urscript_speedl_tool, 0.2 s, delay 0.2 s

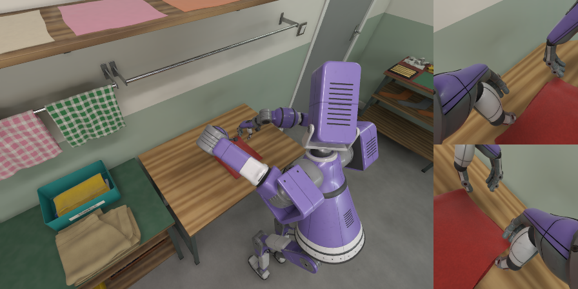R 195 975 925, 2 100 -4, -83 4 56, 42, tips 15 19 124, 21 75 125, 4 75 125, -12 76 121. L 43 960 881, 9 96 27, 24 24 -94, 41, tips 15 -19 124, 21 -75 125, 4 -75 126, -13 -75 121. Base. Camera 1052, 2 75 66, 100 -2 0

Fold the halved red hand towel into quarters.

speedl(in_tool([0.018, 0.074, 0.003, 0.06, 0.01, 0.38]), a=5) # right
rq_move(144) # right
set_thumb([0.000, 0.000, 0.000]) # right
set_index([0.000, 0.000, 0.000]) # right
set_middle([0.000, 0.000, 0.000]) # right
set_ring([0.000, 0.000, 0.000]) # right
speedl(in_tool([-0.027, 0.023, 0.021, -0.36, -0.19, -0.44]), a=5) # left
rq_move(145) # left
set_thumb([0.000, 0.000, 0.000]) # left
set_index([0.000, 0.000, 0.000]) # left
set_middle([0.000, 0.000, 0.000]) # left
set_ring([0.000, 0.000, 0.000]) # left
set_base([0.000, 0.000, 0.00])
